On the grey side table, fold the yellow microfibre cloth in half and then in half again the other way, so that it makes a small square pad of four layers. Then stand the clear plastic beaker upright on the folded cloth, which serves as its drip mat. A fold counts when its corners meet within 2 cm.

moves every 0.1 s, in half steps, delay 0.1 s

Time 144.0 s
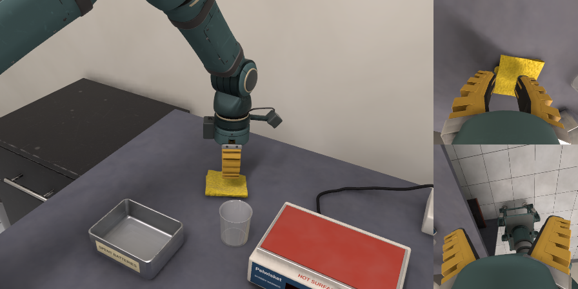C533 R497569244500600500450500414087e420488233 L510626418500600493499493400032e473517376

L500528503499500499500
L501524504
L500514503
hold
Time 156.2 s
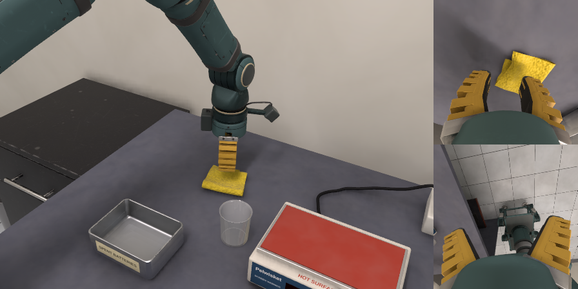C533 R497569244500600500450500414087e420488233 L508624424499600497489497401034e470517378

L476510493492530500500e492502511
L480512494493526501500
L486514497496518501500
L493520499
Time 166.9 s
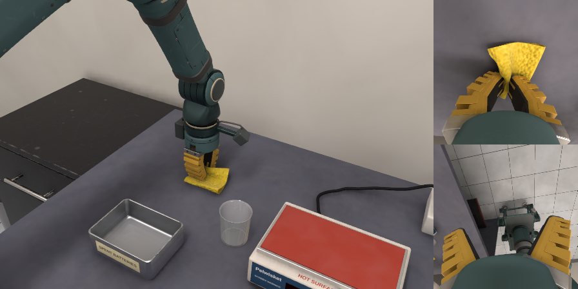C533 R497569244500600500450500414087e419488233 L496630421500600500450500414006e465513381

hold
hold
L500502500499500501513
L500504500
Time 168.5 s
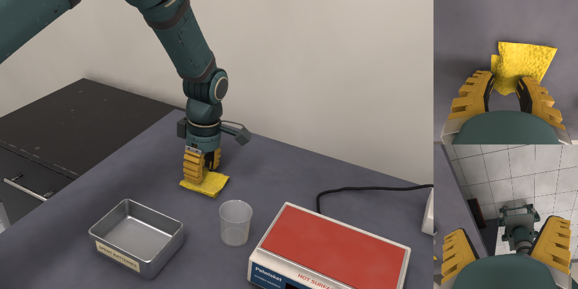C533 R497569244500600500450500414087e419488233 L496631422497600495450494414037e466516382

L500504500
hold
L501498501501502499500
L501492501506500497500
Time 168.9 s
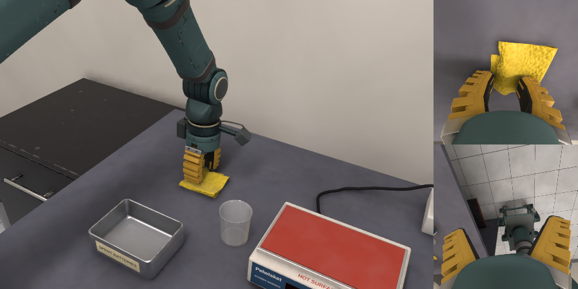C533 R497569244500600500450500414087e419488233 L496631422497600495449494414037e466515382

L503482503507500496500
L503472503507500496505
L501470504506500497500
L501474504
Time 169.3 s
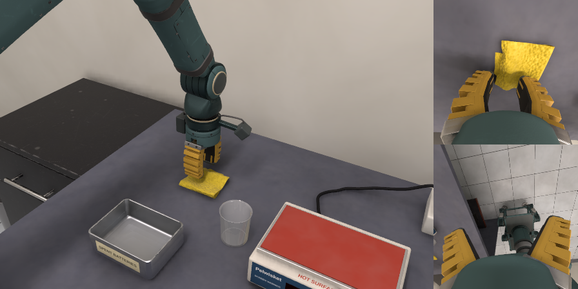C533 R497569244500600500450500414087e419488233 L496626422500600500449500414038e464511380

L503484503
hold
hold
hold
hold
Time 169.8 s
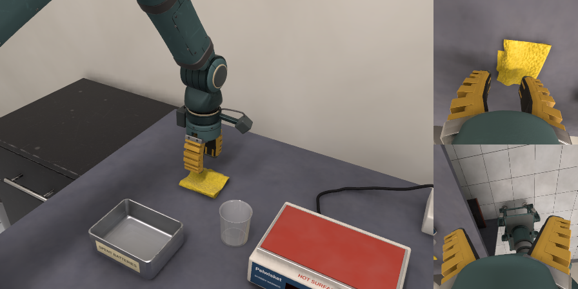C533 R497569244500600500450500414087e419488233 L496624423500600500449500414044e464510379

hold
L497508500494500503479
L494516500490498504500
L494522500490498504500
L497526500493498504500
L500526500
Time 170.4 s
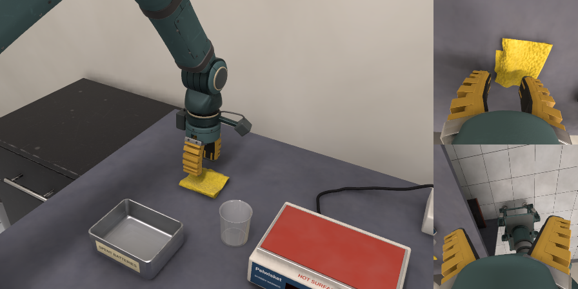C533 R497569245500600500450500414087e419488233 L495627423497600494450494413039e465514382

L500526500
L499516501
L500506503
L504504510499500501500
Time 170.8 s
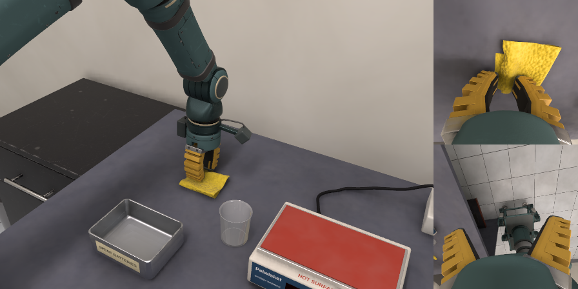C533 R497569244500600500450500414087e419488233 L495631423497600494451493413024e466517383

L511504520
L519504532
L523504539
L523504539
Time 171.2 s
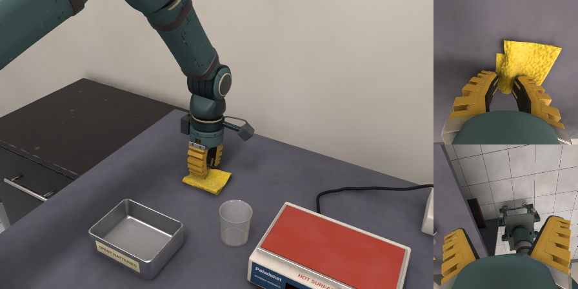C533 R497569244500600500450500414087e419488233 L498631428496600493451492413024e467521385

L520504537
L514504528
L509504517
hold
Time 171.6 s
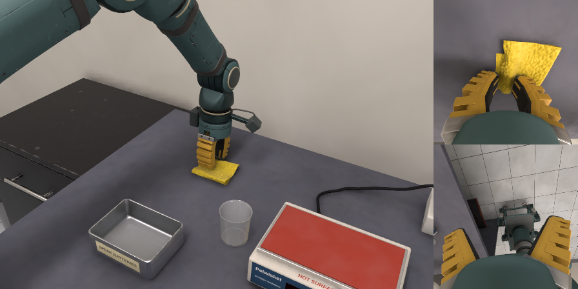C533 R497569244500600500450500414087e419488233 L502631434496600493451492413024e467525387

hold
hold
L500504500500500500492
hold
hold
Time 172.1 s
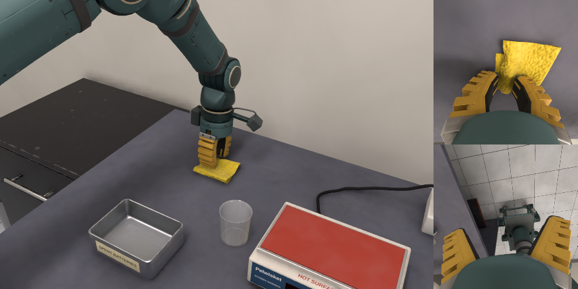C533 R497569244500600500450500414087e419488233 L502631435496600493451492413024e467526387

hold
hold
L500504500
L500504500500500500493
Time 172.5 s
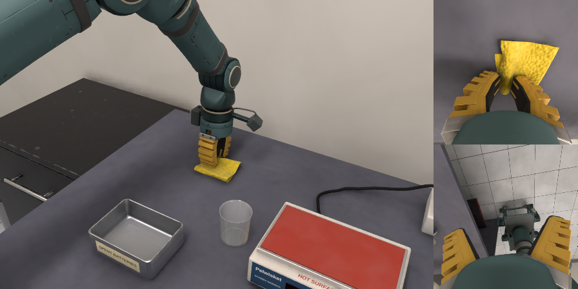C533 R497569244500600500450500414087e419488233 L502631435496600493451492413018e467526387

hold
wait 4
L500504500500500500493
L500506500500500500493
L500506500500500500493
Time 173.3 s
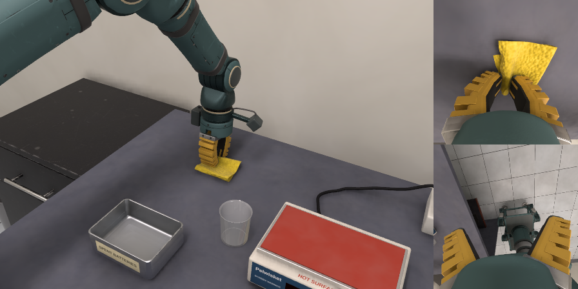C533 R497569244500600500450500414087e419488233 L502631435497600493451492413014e467526387

hold
L499506499501500501494
hold
hold
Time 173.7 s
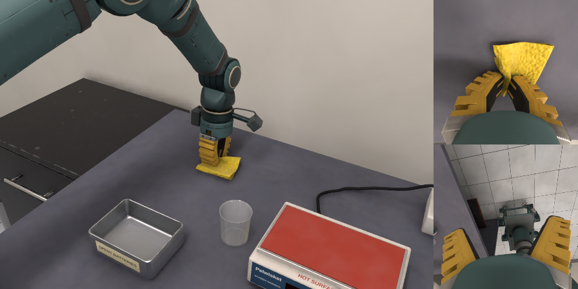C533 R497569244500600500450500414087e419488233 L502631435496600494451493413008e468526387

hold
hold
hold
L497490497506500497500
L494472492510500493500
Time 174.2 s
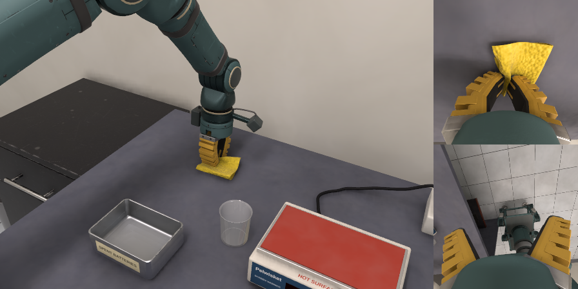C533 R497569244500600500450500414087e419488233 L502631435497600494451493413006e467524386

L490456482510500493490
L481448470506500497500
L471454452
L466470438
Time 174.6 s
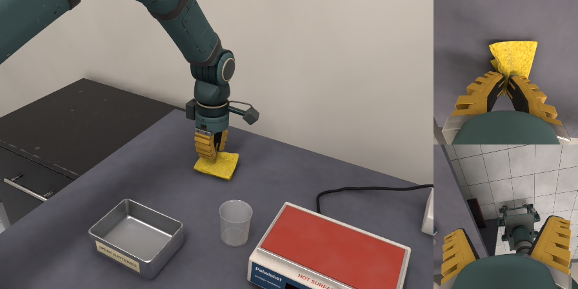C533 R497569244500600500450500414087e419488233 L499622430500600500451500413003e463511381

L461494431
L460516432
L464534439
L471542449
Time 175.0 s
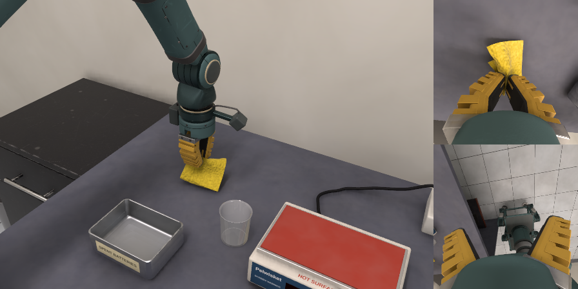C533 R497569244500600500450500414087e419488233 L491622416500600500451500413001e461504377

L480540463
L484532476
L491520489
hold
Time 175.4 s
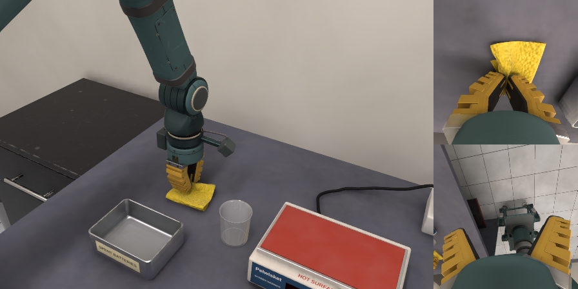C533 R497569244500600500450500414087e419488233 L487630408500600500451500413001e463506378

L501500499
hold
hold
hold
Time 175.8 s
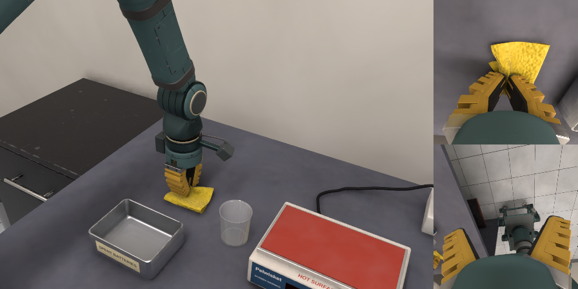C533 R497569244500600500450500414087e419488233 L487630408500600500451500413001e463506378

L503490508508500494500
L509478517518500490500
L517464528530502481500
L523458534537506474500
L519468532535516467500
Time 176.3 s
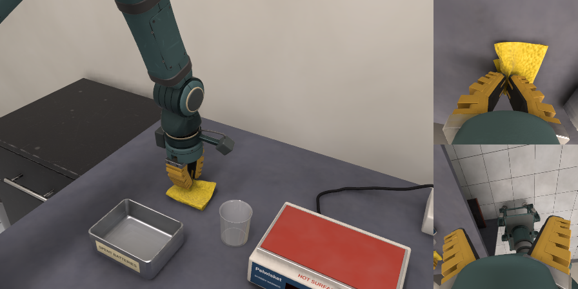C533 R497569244500600500450500414087e419488233 L490625412510598515451518415001e460501374

L514480528532526464500
L513488527531532463500
L516488527531536460500e444512557
L519488527530538459500
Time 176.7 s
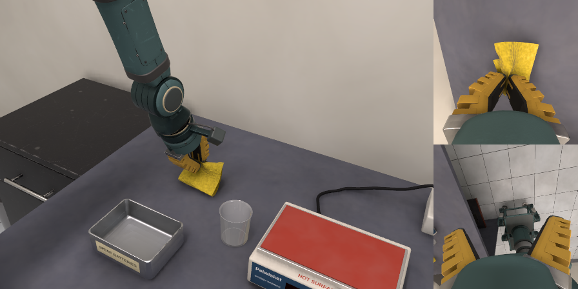C533 R497569244500600500450500414087e420488233 L493620419538587533445550433001e449500383

L518490524530538459500
L517490525531538457500
L517490525530536459500
L517490525531536457500
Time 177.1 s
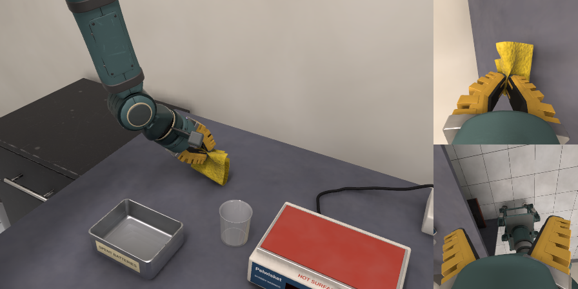C533 R497569244500600500450500414087e419488233 L496618423566567535447574458001e444505390

L514492523530536459500
L507496516521526473500
L501498507510512487500
hold
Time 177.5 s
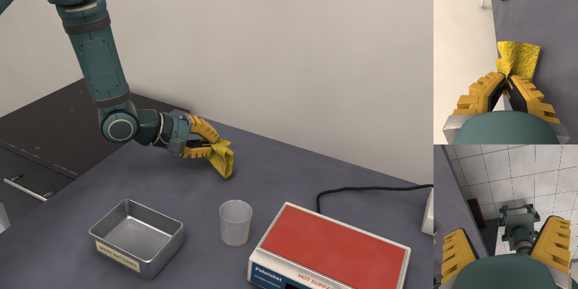C533 R497569245500600500450500414087e419488233 L499616428588539527463592486001e441515399

L501500499
hold
hold
L500500500
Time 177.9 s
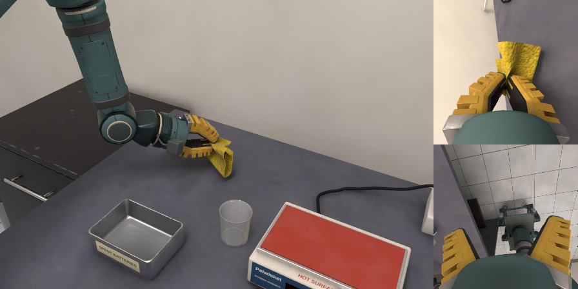C533 R497569244500600500450500414087e419488233 L499616428588539527464592487001e441516399

hold
L501510504506502486500
L500522508513506470500
L483528503511506472500e482568541
L462522493507504484500
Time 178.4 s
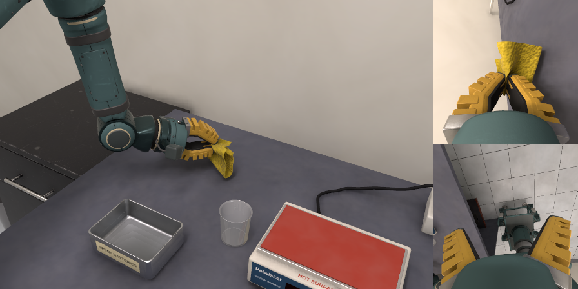C533 R497569244500600500450500414087e419488233 L499619429593526526475597493001e440525405

L450516488499500504500
L452518486494500523500
L456520487489500537500
L455524489487500544500
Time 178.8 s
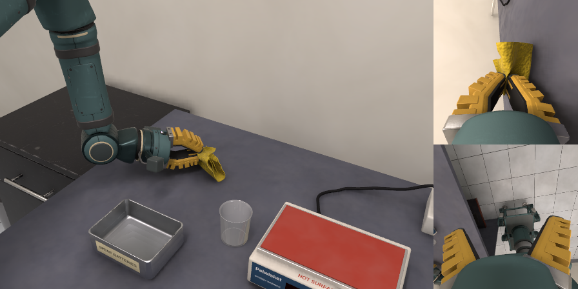C533 R497569244500600500450500414087e420488233 L489623426591533525469595491001e438522405

L462522490489500540500
L473518493492500531500
L486512497496500518500
hold
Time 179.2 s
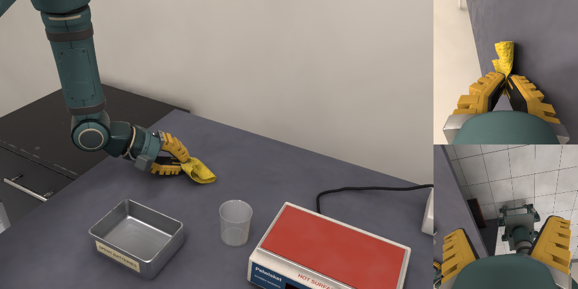C533 R497569244500600500450500414087e420488233 L482627424580556522446583485001e439516401

hold
hold
hold
L501496499500500500524
L500492500
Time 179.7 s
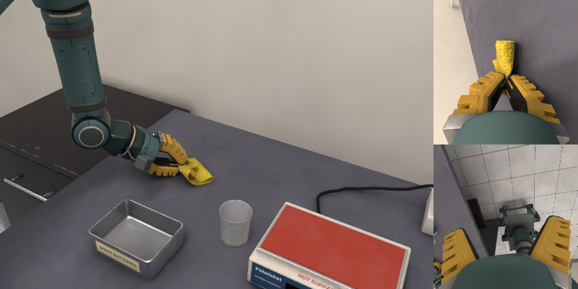C533 R497569244500600500450500414087e420488233 L482628424579557522445582485001e439516401

L497490500
L493490499500500500522
L477494494497500506500
L466492492497500511504
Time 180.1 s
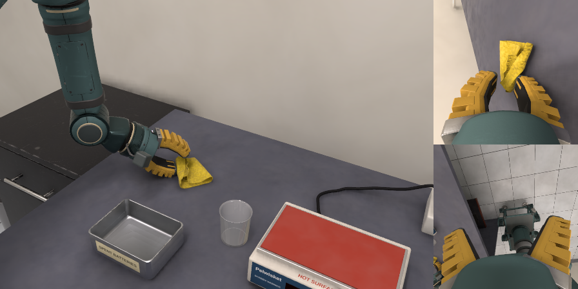C533 R497569244500600500450500414087e420488233 L480626424578558522444581484030e438514400

L465482490496500518500
L469474492493500524507
L483460494490502533500
L497452497487502541510
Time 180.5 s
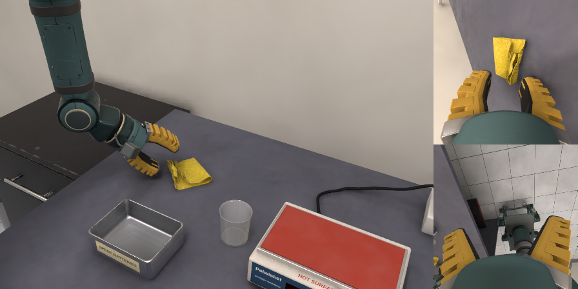C533 R497569244500600500450500414087e420488233 L474620422567572518431570481044e437503393

L507458501489500540500
L510472504492500534500
L511480506492500528500
L513482507493500527513
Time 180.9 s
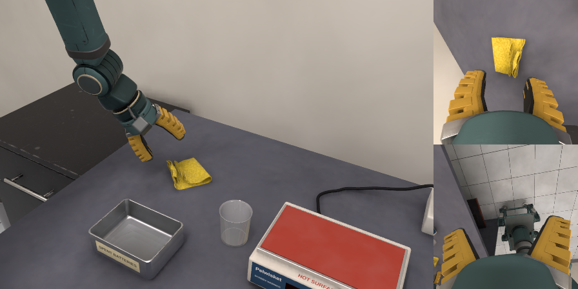C533 R497569245500600500450500414087e420488233 L476613423547587512416549477055e437494384

L517486508493500527500e534494472
L517494508493500527500e551504471
L520498508492500528500
L520500511492500531512
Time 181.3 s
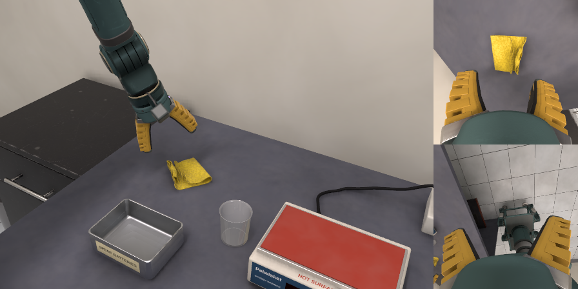C533 R497569244500600500450500414087e419488233 L479611424532594508409533475070e443494380

L526502514490498535500
L530502515492498540505e590540466
L527502513493500535500e583542464
L518500507496500524500e559534474
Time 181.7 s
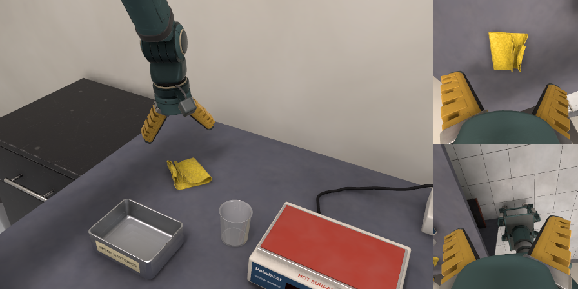C533 R497569245500600500450500414087e419488233 L484611427507600502404507473087e458499374

L507500504e528518489
L501500501
hold
hold
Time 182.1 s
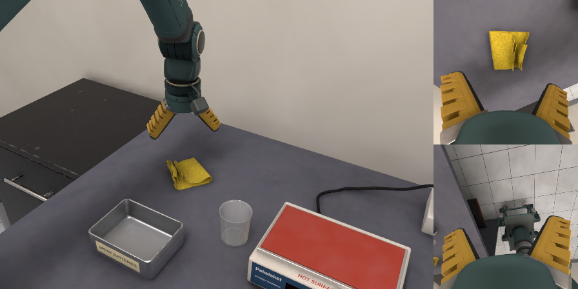C533 R497569244500600500450500414087e420488233 L486611428500600500404500473087e466503371

L494512492500496497480e504502496
L490522484501490493460e507504493
L486530480503488492460
L486530480503488492460
L486528480503488492460
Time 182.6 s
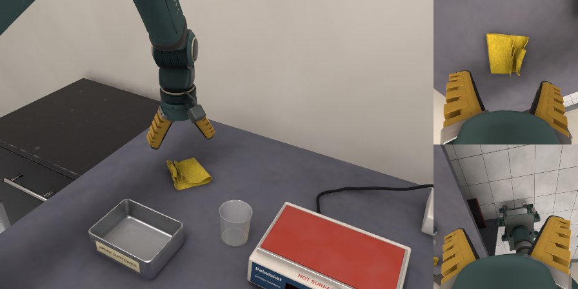C533 R497569244500600500450500414087e419488233 L484616425504600502406505467057e466504371

L486528480503488492460
L487528482503488492460
L487526482503488494460
L491516489501492496500
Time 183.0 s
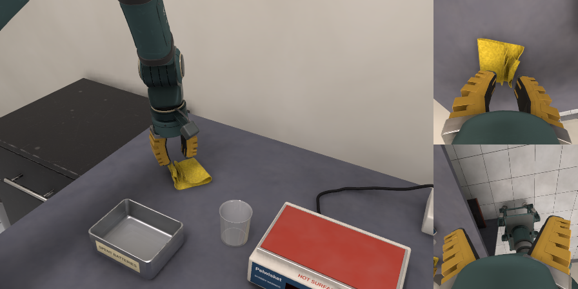C533 R497569244500600500450500414087e419488233 L481622421510599505410511459004e464504373

hold
hold
hold
L503500503497500508510
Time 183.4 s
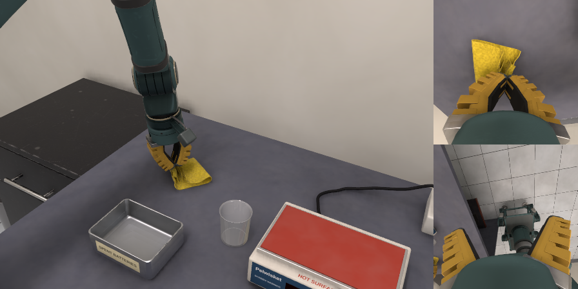C533 R497569244500600500450500414087e419488233 L480623420511599505411512457000e463504374

L507502504492500517509
L513504504486502528500
L514504508483500537515
L514504511480500543500e578584467
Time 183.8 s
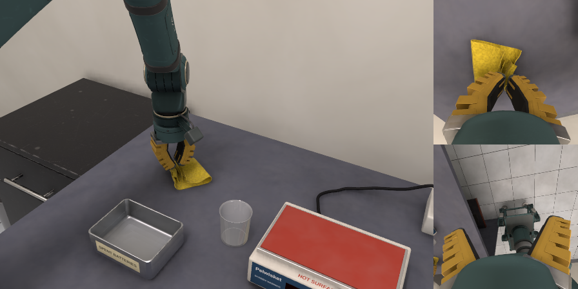C533 R497569244500600500450500414087e419488233 L482624421496600498410496457010e474512369

L516502513479500547510e578602467
L517502508480500545500e565606474
L514504506482500538506e544596490
L507510504487500527500e524572501
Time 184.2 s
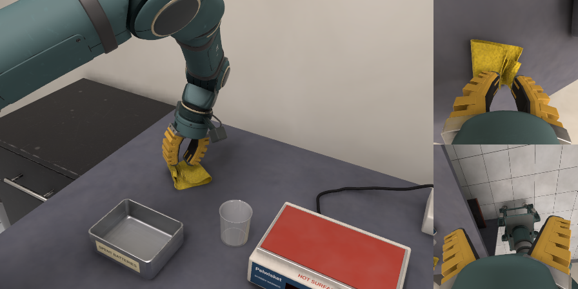C533 R497569244500600500450500414087e419488233 L485624423466592484417462460023e487532364

L504516504493500516500e513552504
L501520501e510538501
L500524500e507526499
L499516499504500490500e503498494
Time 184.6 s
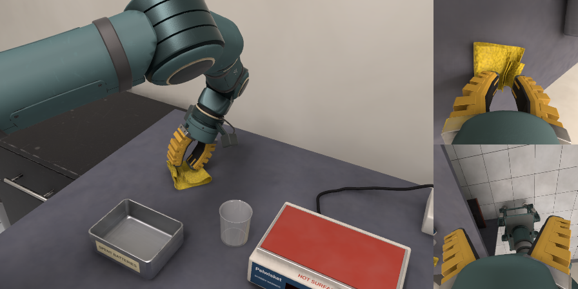C533 R497569244500600500450500414087e419488233 L486627423457588479421452462023e489541364

L494508497508500480505
L493508496511500474500
L493506496511500474507
L493506496513500473500
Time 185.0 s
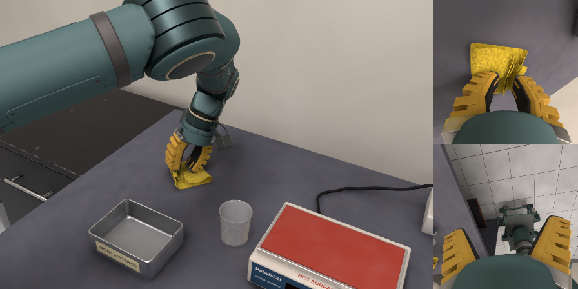C533 R497569244500600500450500414087e420488233 L485629423469594485415466459031e488533362

L492506497514500472500
L491506494514500469500
L491506494515500467505
L492506497513500470500
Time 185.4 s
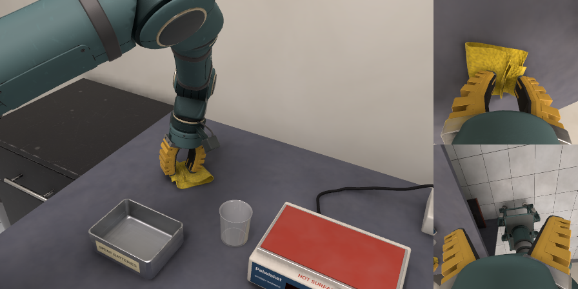C533 R497569244500600500450500414087e420488233 L484630422490599495410489457037e483522363

L492504497511500474500
L494502497507500484500
L499500499
hold
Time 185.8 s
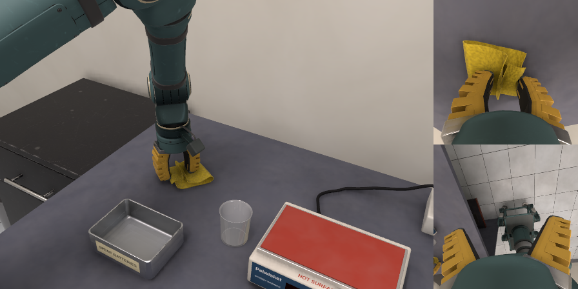C533 R497569244500600500450500414087e420488233 L482631422505600502410505457038e478517367

hold
hold
L501498501494500511500
L504496501489500523500
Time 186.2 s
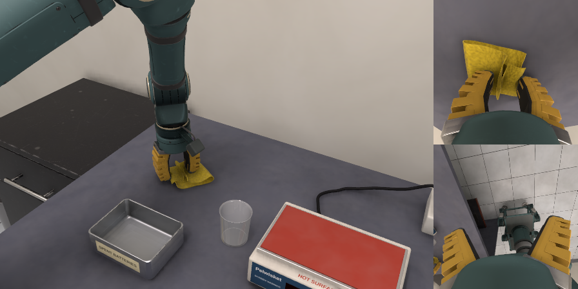C533 R497569244500600500450500414087e420488233 L482630422504600501410505457038e480518366

L506494500486500531500
L503494503486500534495
L506494503486500534500
L510496504486500531490
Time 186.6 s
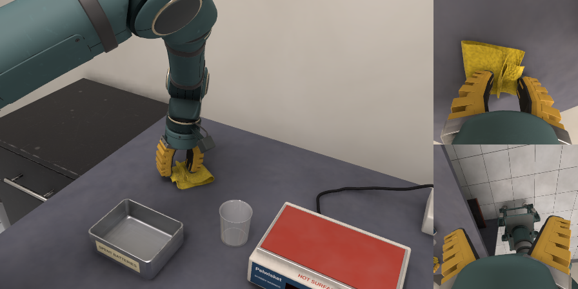C533 R497569244500600500450500414087e419488233 L483629422482598491412480458038e487528362

L510498504487500527500
L507500504490500518494
L504502504497500506500
L501506501504500490497
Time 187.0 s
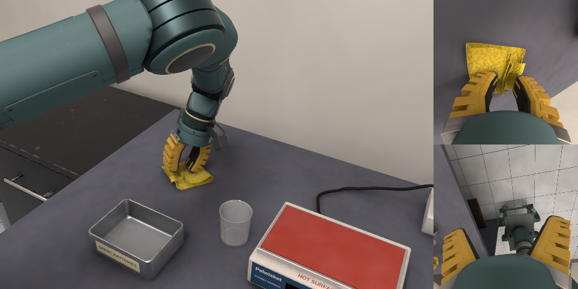C533 R497569244500600500450500414087e419488233 L485628423467593484416463460025e489535362

L500508500511500474500
L497508497515500465500
L496508499520500460500
L497506497518500462497
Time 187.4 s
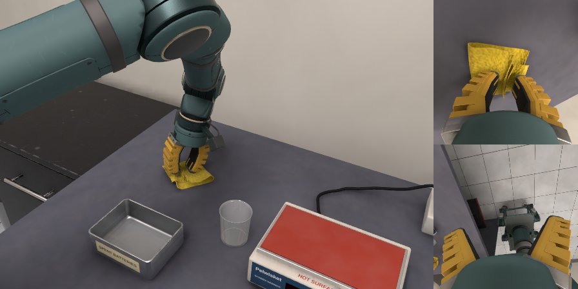C533 R497569244500600500450500414087e420488233 L485630423485599492411483458024e485525363

L497502500513500476500
hold
hold
L501500499
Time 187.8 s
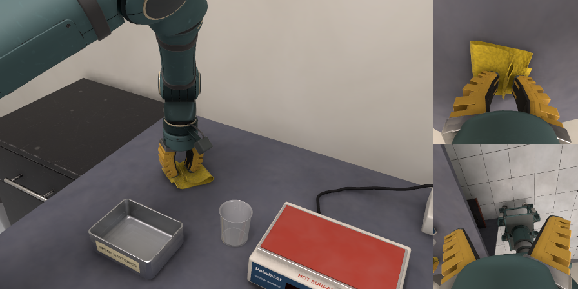C533 R497569244500600500450500414087e420488233 L485630423499600500410499457023e482520364

hold
L500500500499500499494
L501502501500500497500
L501502501501500496490
